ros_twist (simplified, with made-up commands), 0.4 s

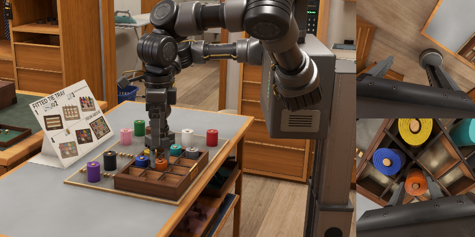R 506 -129 83, 1 0 -100, -77 -64 0, 53. L 449 473 444, 0 0 -100, 0 -100 0, 110. Base. Camera 328 1629 894, 6 -94 -34, -100 -6 0

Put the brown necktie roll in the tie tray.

right_twist: {linear: {x: 0.000, y: 0.000, z: 0.000}, angular: {x: 0.00, y: 0.00, z: 0.00}}
right_gripper: {position: 0.065}
left_twist: {linear: {x: 0.000, y: 0.000, z: 0.000}, angular: {x: 0.00, y: 0.00, z: 0.00}}
left_gripper: {position: 0.110}
cmd_vel: {linear: {x: 0.000, y: 0.000}, angular: {z: 0.000}}
